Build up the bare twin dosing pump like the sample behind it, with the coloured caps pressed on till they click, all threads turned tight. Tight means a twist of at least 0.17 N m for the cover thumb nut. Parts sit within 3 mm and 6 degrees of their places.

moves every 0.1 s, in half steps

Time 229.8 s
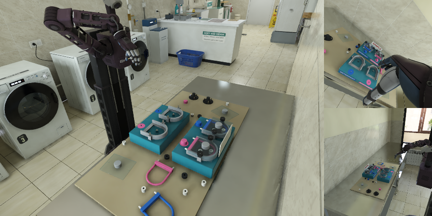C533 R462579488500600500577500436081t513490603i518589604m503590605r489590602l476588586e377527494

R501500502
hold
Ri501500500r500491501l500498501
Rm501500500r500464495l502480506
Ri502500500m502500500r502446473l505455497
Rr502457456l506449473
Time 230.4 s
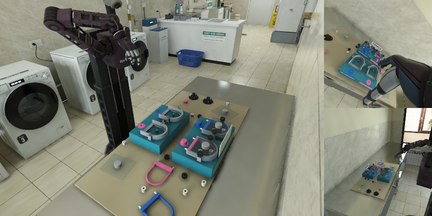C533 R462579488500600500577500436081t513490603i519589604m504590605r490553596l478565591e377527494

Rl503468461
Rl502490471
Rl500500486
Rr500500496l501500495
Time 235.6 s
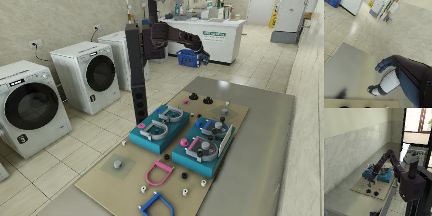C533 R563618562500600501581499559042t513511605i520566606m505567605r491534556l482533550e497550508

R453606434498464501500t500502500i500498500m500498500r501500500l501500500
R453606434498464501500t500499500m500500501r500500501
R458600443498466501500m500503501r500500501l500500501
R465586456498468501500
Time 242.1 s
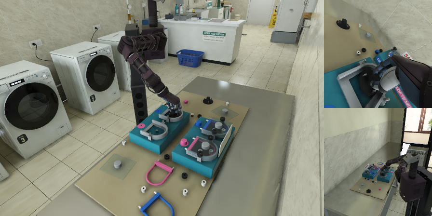C533 R513644470501600501599499484016t513524604i520551606m505552605r492535548l482535543e452567515

hold
hold
R502504501
R502508501t501511497i499493497m500495498r499501499
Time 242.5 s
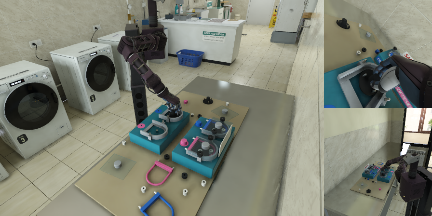C533 R513644470501600500599499484016t513524604i520551606m505552605r492535548l482535543e452567515

R503508503t500504499i500498499m500498499r500501500
R503504503t500499500i500501500m500501500r500499500
R503502503t500497500i500504500m500504500r500499500
Rt500496500i500506500m500506500
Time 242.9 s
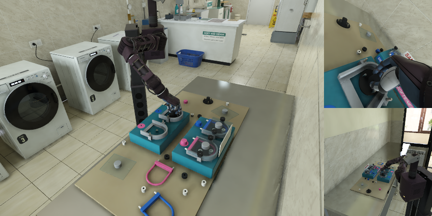C533 R513645470501600500599499484020t513521604i520553605m505554605r492535548l482535543e452568515

Rt500495500i500509500m500507500r500499503l500500501
Ri500506500m500504500l500498505
Rt500500501r500499506l500499503
Rt500502500
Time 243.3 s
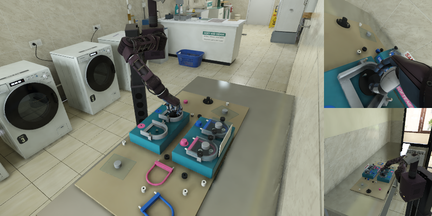C533 R513645470501600500599499484031t513517604i520560605m505559605r492534551l482533547e452568514

Rl500500501
R503484503i500499500r500500502
R505456505
R528440517498490501500t500499500i499500500m500501500l500500501
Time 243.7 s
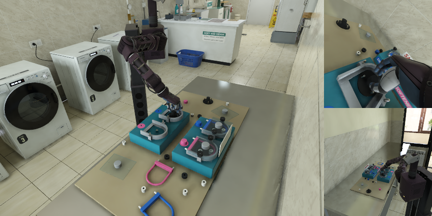C533 R514642470501600500599499484028t513519604i520560605m505560605r492534555l481533547e452566515

R564442539498476501500r500500501l501499503e529462492
R598462556501462502500i500501500e552474478
R615490564501458502500l501500501e566496468
R618508568500458500500e573514464
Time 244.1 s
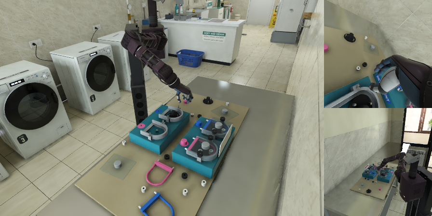C533 R527634478500600500600500503030t513518604i520560605m505560605r492534556l482532550e461560512

R618514568502458499500e579522464
R616514568500458500500
R618514568500458500500
R618516570499458498500
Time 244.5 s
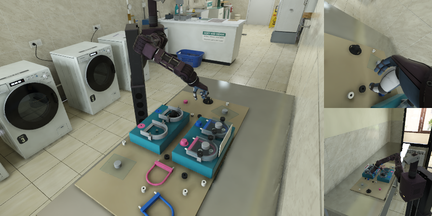C533 R551637490499600500595501532030t513518604i520561605m505560605r492534556l482533550e478565505

R618514570499458498500
R615514566500458500500
R618514568500458500500
R618518568500458500500
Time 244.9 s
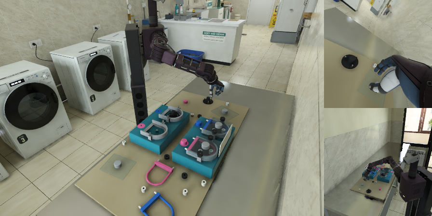C533 R578640505499600500579501561030t513518604i520561605m505560605r492534556l482533550e500576502

R616520568499458498500
R602530562499460498500
R577542548499466498500
R548552531498474501500
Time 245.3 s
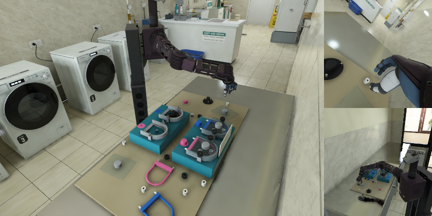C533 R597645516499600500561500579030t513518604i520561605m505560605r492534556l482533550e524588509

R521550515498486501500
R503540505
R498526501499498498500
R498512501
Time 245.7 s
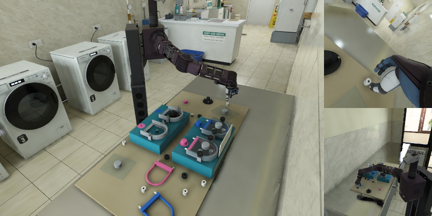C533 R601655518499600500553501585030t513518604i520561605m505560605r492534556l482533550e530593513

R499504502
hold
R498500501
hold
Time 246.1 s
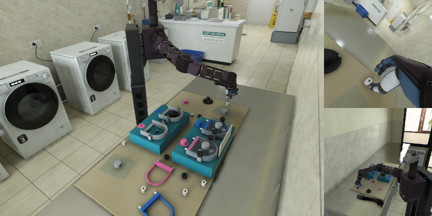C533 R601656518500600500553500585030t513518604i520561605m505560605r492534556l482533550e530594513

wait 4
R497496503
hold
hold
hold
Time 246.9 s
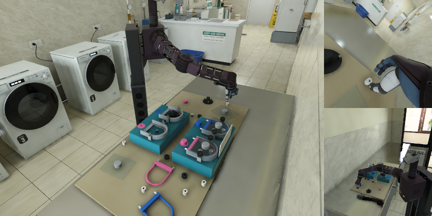C533 R601656518500600500553501585030t513518604i520561605m505560605r492534556l482533550e530593512

R496526501
R496548499t500504500i500495500m500495500
R496546499500502500500
R499524502t500504500i500495500m500495500
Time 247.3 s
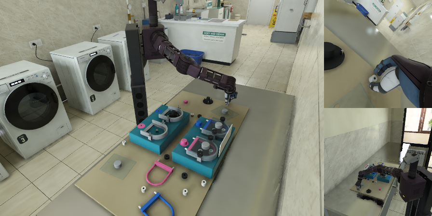C533 R601663518499600500554500584024t513521604i520557605m505557605r492534556l482533550e531597514

R499508502499500498500t500504500i500494500m500495500
Ri500495500m500495500
Rt499503500i500494500m500495500
Rt499504500i500494500m500495500
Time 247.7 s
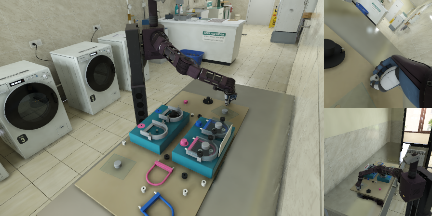C533 R601664518500600500554500584014t513524604i520551606m505551605r492534556l482533550e531597514

Ri500494500m500495500
Rt500501500i499498500m500499500
Rt501506498i499497498m500498498r500500499
Rt501511497i499496498m500496498r500500498l500500498
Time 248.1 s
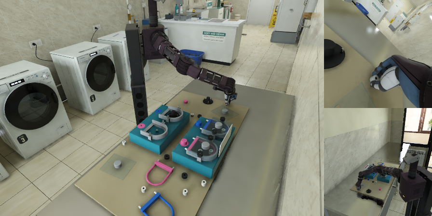C533 R601664518500600500554500584012t512524605i520548606m505549605r492534555l482533550e531597514

Rt501513496i499495497m500495497r500500497
Rl500500498
Ri498493498m500494498r500500498l500500498
R499482502m500494498r500500498
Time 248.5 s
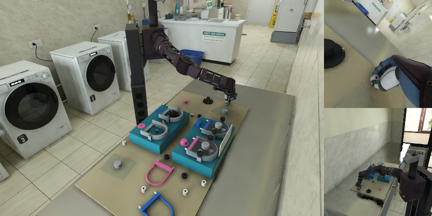C533 R601664518500600500554500584010t513526604i520548605m505549605r492533553l482533547e531597514

R499452502r500500498l501501498
R498416501
R499386502r500500498l500500498
R499380502
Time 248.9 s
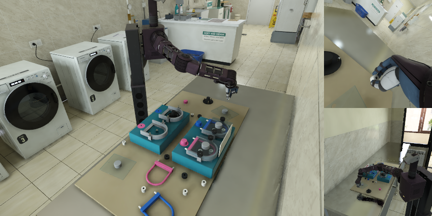C533 R601649518500600500554500584010t513526604i520548606m505549605r492533550l483534545e527591511

R499396502
R499428502r500501498l500501499e498474494
R499466502
hold
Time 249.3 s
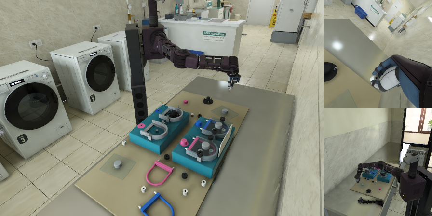C533 R601634518500600500554500584010t513526604i520548606m505549605r492534548l482534544e526585509

hold
Rr499501499l500501499
hold
hold
R501500504
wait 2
